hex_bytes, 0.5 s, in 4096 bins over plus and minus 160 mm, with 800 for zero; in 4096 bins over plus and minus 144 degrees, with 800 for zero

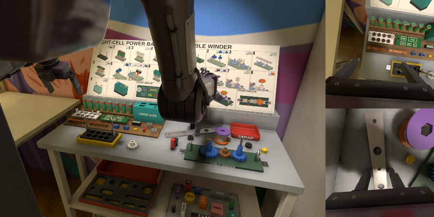R 138 440 718, 0 100 0, 20 0 -98, 46. L -380 273 730, 7 94 34, 98 0 -19, 110. Base. Camera 457, 0 43 90, 100 -1 0

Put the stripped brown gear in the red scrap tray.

884A0356B80380185193E7FE7FB800800800800000800800800
